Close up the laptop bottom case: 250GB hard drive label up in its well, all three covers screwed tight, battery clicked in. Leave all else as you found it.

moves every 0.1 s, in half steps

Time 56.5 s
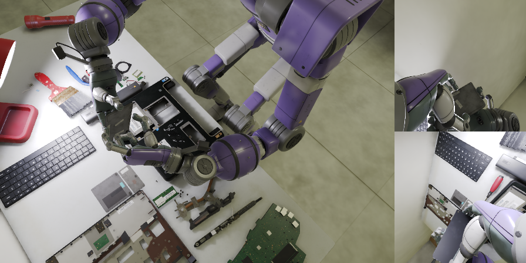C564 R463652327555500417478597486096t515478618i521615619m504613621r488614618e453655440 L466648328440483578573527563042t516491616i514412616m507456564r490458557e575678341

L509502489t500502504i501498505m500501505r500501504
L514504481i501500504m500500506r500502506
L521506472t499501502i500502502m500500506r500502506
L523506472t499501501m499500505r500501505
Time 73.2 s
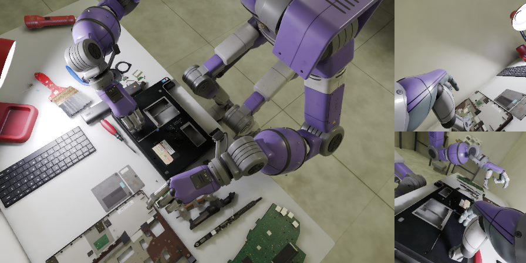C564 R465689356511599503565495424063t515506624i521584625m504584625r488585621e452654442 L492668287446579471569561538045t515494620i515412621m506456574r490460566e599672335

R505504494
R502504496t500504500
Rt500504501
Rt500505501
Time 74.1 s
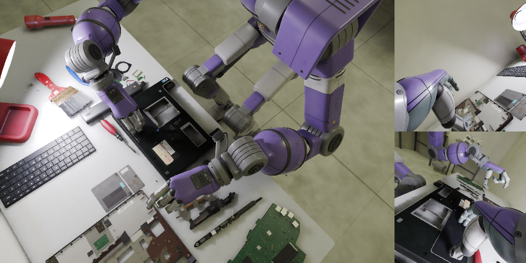C564 R465689355511599503565495424061t515508625i521584625m504584625r488585621e452654441 L492668287446579471569561538045t515494620i515412621m506456574r490460566e599672335

R499492506502498502500
R499492512504498504500t501500499
R496494520507500507500t501497499
R494498523509500507500
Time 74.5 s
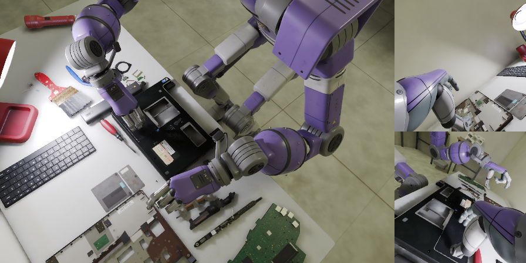C564 R465688357509599505566498425057t515512624i521584625m504584625r488585621e451652442 L492668287446579471569561538045t515494620i515412621m506456574r490460566e599672335

R494498523509500509500
R496502524509500509500
R496506520509500507500
R497506514
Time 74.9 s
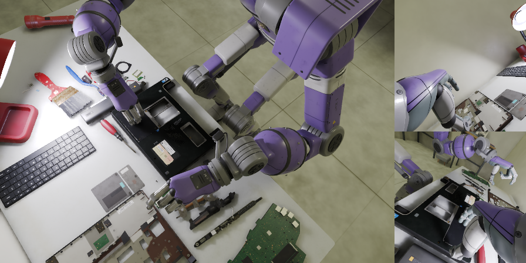C564 R463688362503599512565507425059t515510624i521584625m504584625r488585621e450651445 L492668287446579471569561538045t515494620i515412621m506456574r490460566e599672335

R497502506502498502500
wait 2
Rm500500501
R500502500
hold
R500504500
hold
R500506500
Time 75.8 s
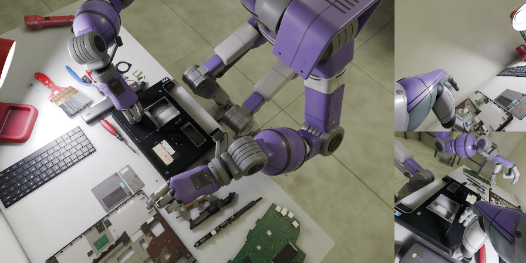C564 R463689363501599513566509426059t515510624i521584625m504584625r488585621e449651445 L492668287446579471569561538045t515494620i515412621m506456574r490460566e599672335

R498504500
R496504500
R494504497
Rm499502500
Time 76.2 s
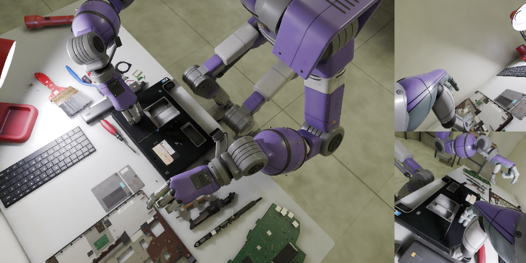C564 R462689363501599513566509426059t515510624i521584625m505584625r488585621e449651445 L492668287446579471569561538045t515494620i515412621m506456574r490460566e599672335

R498504500502502500500
R498504500
Rm499502501
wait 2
R500508500
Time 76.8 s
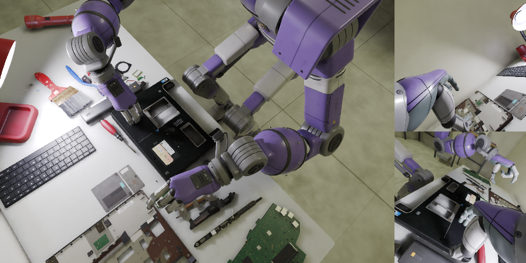C564 R462689363502599514566509425059t515510624i521584625m504584625r488585621e449651444 L492668287446579471569561538045t515494620i515412621m506456574r490460566e599672335

R500514500
R498516500
R498518502m499503502
R498518502
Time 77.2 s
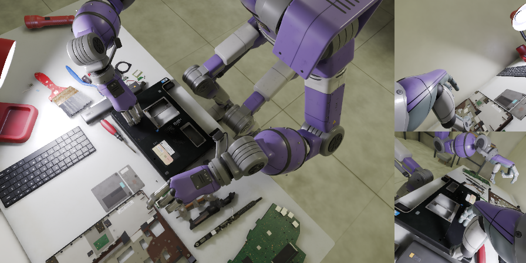C564 R462689363502599512566508425058t515510624i521584625m504583624r488585621e450651445 L492668287446579471569561538045t515494620i515412621m506456574r490460566e599672335

R498518504
R498520504m499505503
hold
R498522504m498506504
hold
Ri500501500m498507504
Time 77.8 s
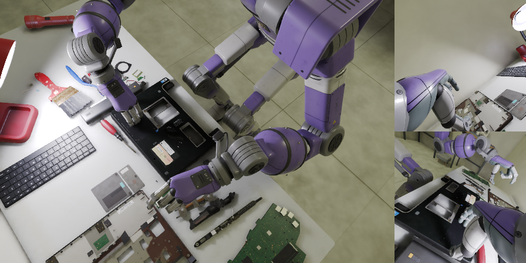C564 R462690362502599511566507425058t515510624i521584625m504582624r488585621e450651445 L492668287446579471569561538045t515494620i515412621m506456574r490460566e599672335

Rm498508504
Rm499509504
Rm499510504 Li501501499
R497504506 L496502502t500495494i501506491
R497478506m499511504 L494504503502500496500t501488486i501512486
R498460500511508495500 L491506507507498495500t501488488i501511489
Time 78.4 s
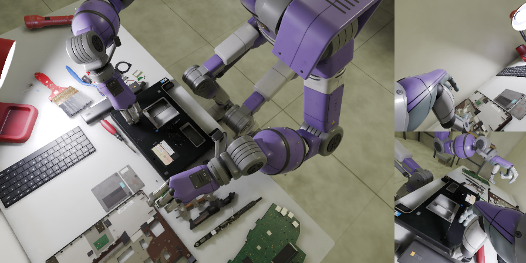C564 R462688363502599513566508425062t515510624i521584625m503589628r488585621e449650445 L491668287447580472570560538034t516488614i516420613m506456574r490460566e598672335

R495450493513518487500m500500499 L489506509507498495500t501490492i501510495
R489456493516524482500m501494498 L487508511507498495500t501493498
R489468493516528480500m501493498 L487508511507498493500t501497499i501505500
R489476493516528480500 L487510511509498493500t500499500i500504500
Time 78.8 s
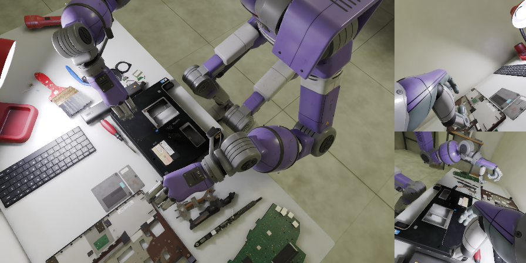C564 R460679362517596521554509416060t515510624i521584625m504586626r488585621e447648441 L489670289451583475572555542019t517477606i517430608m506456574r490460566e594674336

R489480493516528480500m500498499 L485508513509498493500i500503500
R489482493514528479500 L487510511507498493500t500498500
R488484495514528479500 L487508511507498495500t500496500
R488486495514528479500 L487508511509498495500t501495499i501505498m500500499r500500499
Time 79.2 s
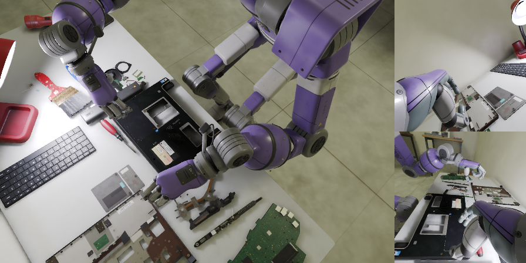C564 R459674361536589526537512408059t515510624i521584625m504584625r488585621e446647439 L486672292455587479574549546016t517475606i517433608m506456574r490460566e589675336

R489488493514528479500 L487508511507498493500t500498500i500501500m500500501r500500501
R489486493516528480500 L487508511507498493500t501497499i501504499m500500499r500500499
R490488495516528480500 L487510511507498493500t500501500i499498501m500500501r500500501
R490488497514528479500 L487510511509498493500t500501500
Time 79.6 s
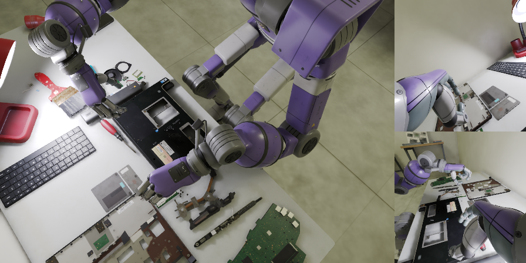C564 R457671360555579526520518404059t515510624i521584625m504584625r488585621e446647438 L483674294460590483575543550011t517472606i518436607m507456574r490460565e583676336

R488490497514526479500 L487510511509498493500
R488488495514528479500 L487508511507498495500i500499500
R490488495514528479500 L487508511507498495500
R490490497516528480500 L487508511507498493500
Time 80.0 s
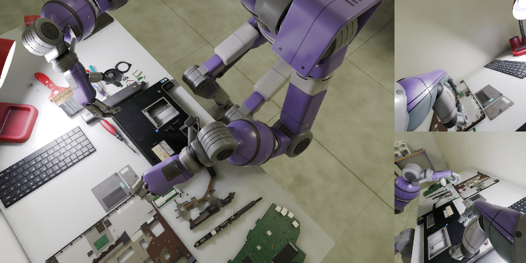C564 R456668359571567521504527404059t515510624i521584625m504584625r488585621e446647439 L481676297464593488576537553013t517473606i517433608m507456574r490460566e579677336

R490488497516528480500 L485508511507498493500
R490488497514528479500 L485510511509498493500
R490488497514528479500 L487508511509498493500
R490490497514528477500 L487508511507498493500
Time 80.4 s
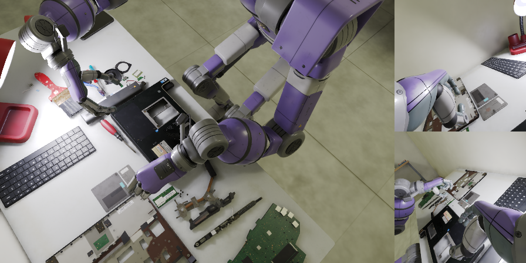C564 R454665358583555513491536407059t515510624i521584625m504584625r488585621e446647441 L478678299469595492577530556013t517473606i517433608m507456574r490460566e573677336

R490490497514528479500 L487510511507498495500
R492488497516528480500 L487510511507498495500
R492488499516526480500 L487508511507500493500
R492490499514528479500 L487508513509500493500
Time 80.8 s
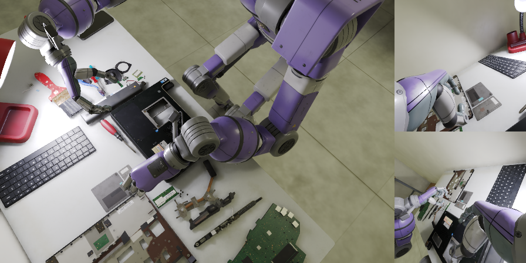C564 R453662357592538499478551417059t515510624i521584625m504584625r488585621e446647443 L475680302474597497578522558013t517473606i517433608m507456574r490460566e568677337

R492490497514528479500e500494522 L487508511509498495500e483496490
R492488497514528479500 L487510511507498493500e487494485
R492486497514528479500 L487510509507498493500e488492483
R494488499514528479500 L487508511507498493500e487492485
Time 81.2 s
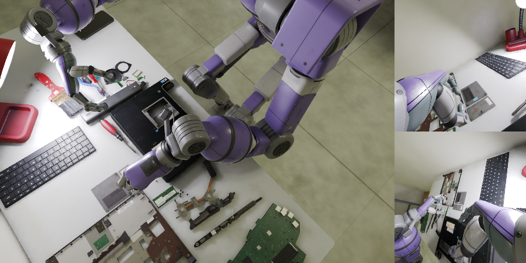C564 R451659355595525482470563428059t515510624i521584625m504584625r488585621e447646448 L473682305479598502578515561013t517473606i517433608m507456574r490460566e565676334

R494488499516528480500 L487508511507498495500e485492484
R494490499514526479500 L487510511509498495500e487494485
R494488499514528479500 L487512511509498493500e485494484
R494488497514528477500 L487512511507498493500e483494490
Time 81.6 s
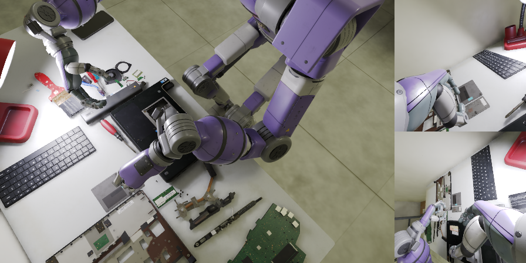C564 R450656355593513465468575442059t515510624i521584625m504584625r488585621e447645452 L470684307484598508578508562013t517473606i517433608m507456574r490460566e562675331

R494488497516528480500 L487512511507498493500
R494488497514526479500 L487516511509498495500
R494486499514526479500 L487520511507498495500e490496495
R496488500514528479500 L489524507505498494500e497494488
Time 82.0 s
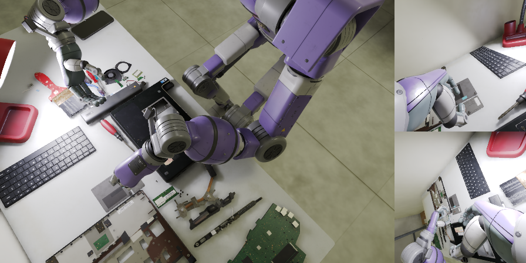C564 R448653353585504448470586458059t515510624i521584625m504584625r488585621e448644456 L467688310488599513577501564013t517473606i517433608m507456574r490460566e559674330

R496486498514528479500 L494526503504498496500e503496488
R496486498516528480500 L498528504e509500495
R496486498516528480500 L498528502
R496488500514524481500 L500526500
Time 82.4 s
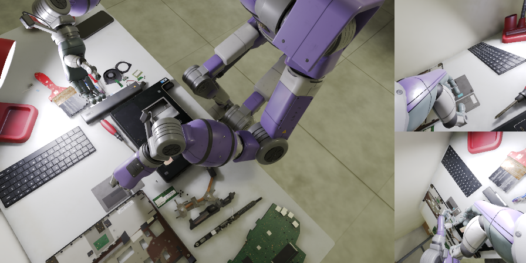C564 R447650352574499433476593472059t515510624i521584625m504584625r488585621e448641461 L467693310490598514576498564013t517473606i517433608m507456574r490460566e560674329

R498490500510520485500 L500522500
R498494500507514489500 L500516500
L500508500
R500500500502502498500
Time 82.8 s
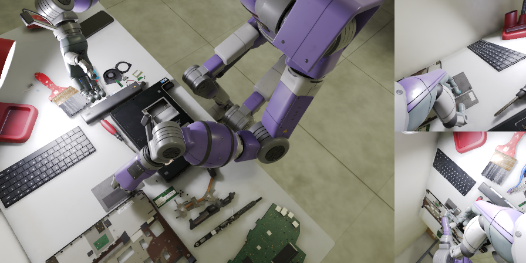C564 R446648352564497424483597481059t515510624i521584625m504584625r488585621e448640462 L467697310490598514576498564013t517473606i517433608m507456574r490460566e561674330

R500500500
hold
hold
L500502500
L504510500500502500500
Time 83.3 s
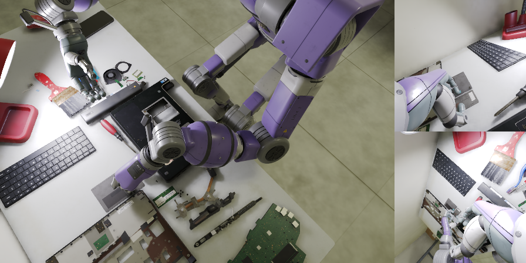C564 R446648352564497423483597482059t515510624i521584625m504584625r488585621e448639463 L467697310490598514576499564013t517473606i517433608m507456574r490460566e561674330

L506518501
L506518501
L502512500
L502506500
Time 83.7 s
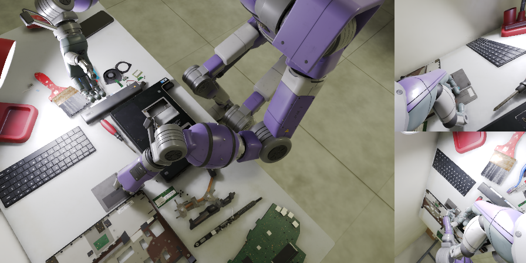C564 R446648352564497423483597482059t515510624i521584625m504584625r488585621e448639462 L468700311490598515577498564013t517473606i517433608m507456574r490460566e562675331

L504502502
L507502507500500498500i500499501
L509502507
L507502507
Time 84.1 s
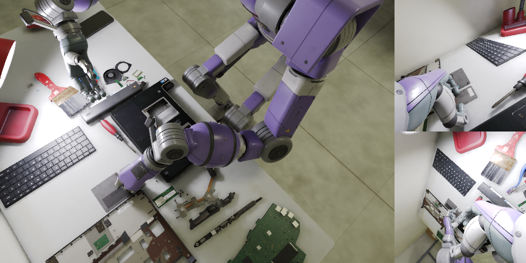C564 R446648352564497423483597481059t515510624i521584625m504584625r488585621e448639462 L469700311490598514577498564014t517473606i518433608m507456574r490460566e563675331

L504502502
L498498500
L494494495i499500500
L494494495i499500500
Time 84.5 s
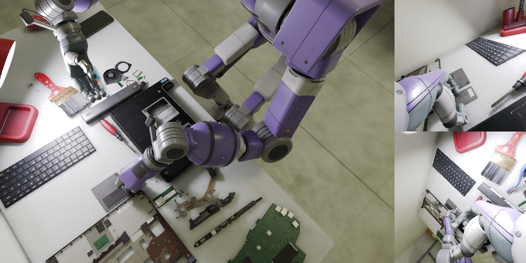C564 R446648352564497423483597482059t515510624i521584625m504584625r488585621e448639462 L469699311491598515577498564014t517473606i517433608m507456574r490460566e563675331

hold
hold
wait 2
Lt499506501i499494500
L498500500500502502500
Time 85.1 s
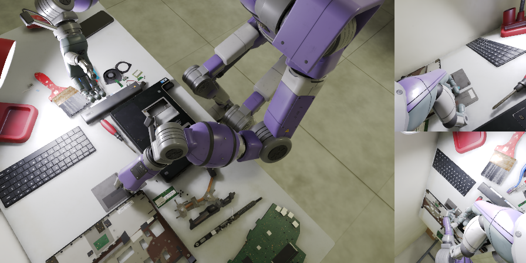C564 R446648352564497423483597482059t515510624i521584625m504584625r488585621e448639462 L468699311490598515577498564018t517476607i517430608m507456574r490460566e563675331

hold
L498500498
L500502500
L500504500
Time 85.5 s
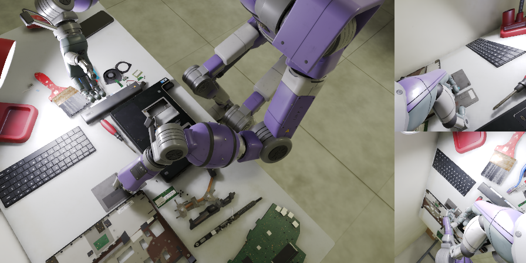C564 R446648352564497423483597482059t515510624i521584625m504584625r488585621e448639462 L468699311490598515578499563023t516479607i516427608m507456574r490460566e563675331

L500508500
L500510500
L500510500
L500500500t500500499
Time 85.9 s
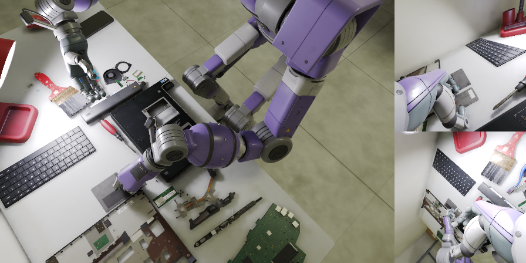C564 R446648352564497423482597481059t515510624i521584625m504584625r488585621e448639462 L468700311489598514578499563022t516479607i517428607m507456574r490460566e563675331

hold
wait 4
Lt500497500i500503500
Lt501495500i501505500
hold
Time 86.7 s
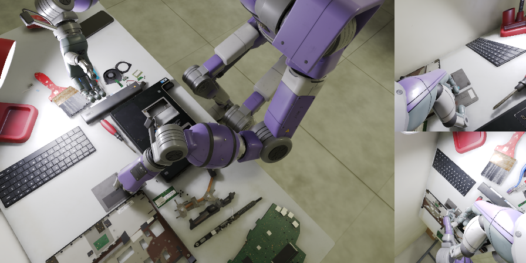C564 R446648352564497423483597482059t515510624i521584625m504584625r488585621e448639462 L468700311490598515578499563017t517476606i517431607m507456574r490460566e563675331

Li501504500
Lt500500501i500501500
Lt500501500i500503499m500500499r500500499
Lt500497499i501505498m500500497r500500497
Lt500494498i501507497
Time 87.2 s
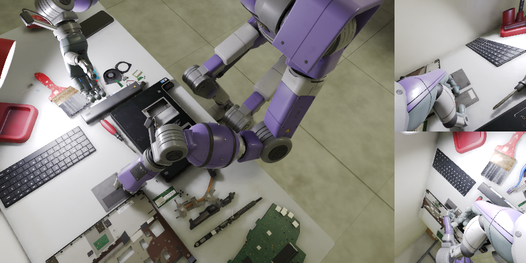C564 R446648352564497423483597482059t515510624i521584625m504584625r488585621e448639462 L468700311490598515578499563016t517476606i517432608m507456574r490460566e563675331

Lm500500497r500500497
Lt500492497i501509497m500500497r500500497
Lm500500497r500500497
Lm500500497r500500497
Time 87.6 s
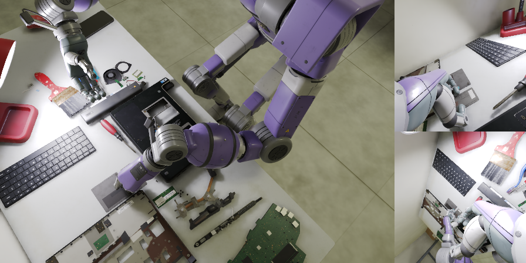C564 R446648352564497423483597482059t515510624i521584625m504584625r488585621e448639462 L468700311490598515578499563016t517475606i517432608m507456570r490460562e563675331

Lm500500497r500500497
hold
Lm500500497r500499498
L500500500
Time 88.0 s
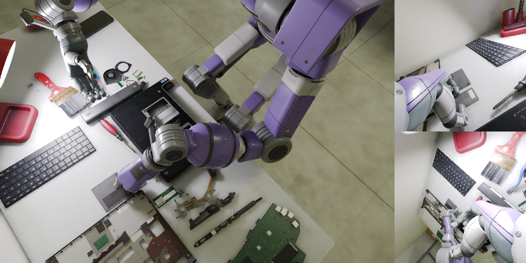C564 R446648352564497423483597482059t515510624i521584625m504584625r488585621e448639462 L468700311490598515578499563016t517475607i517432608m507456566r490460558e563675331

L500494500
L500488500m500499498r500499499
L500486500
L500486500
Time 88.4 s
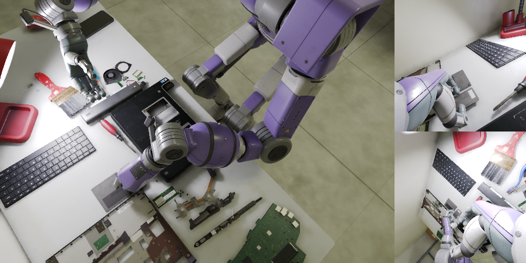C564 R446648352564497423483597481059t515510624i521584625m504584625r488585621e448639462 L468698311490598514578499563016t517475607i517432608m507455563r490458557e562675330

L500486500r500499499
L500486502
hold
L500498500
